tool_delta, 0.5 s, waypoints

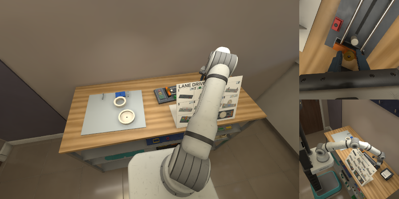R 431 687 723, 0 100 0, -73 0 68, 33. Base. Head -9 52. Camera 763, 0 78 62, 100 0 0

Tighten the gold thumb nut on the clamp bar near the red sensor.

R500500499500500498481 B500500500 E499500
